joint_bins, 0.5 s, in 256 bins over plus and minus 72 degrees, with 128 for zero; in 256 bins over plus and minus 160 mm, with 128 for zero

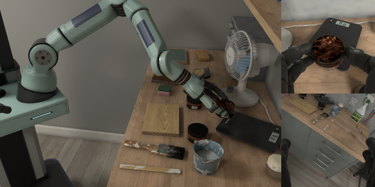R joints -3 2 1 141 74 38 -75, 473 -35 234, 42 78 -46, 90 -31 30, 152, tips 0 -92 177, 15 90 178, -15 90 178. L joints 68 38 53 102 68 -55 25, 661 691 99, 56 59 -58, 73 -69 0, 63, tips 0 43 177, 15 -42 178, -15 -41 178. Torso joints 523. Camera 1181 -50 670, -70 49 -52, 57 82 0

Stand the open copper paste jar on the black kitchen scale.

128 128 128 128 128 128 128 255 128 128 128 128 128 128 128 128 128 121 145 124 98 126 146 98 81 128 128 128 128 128 128 128 128 128 128
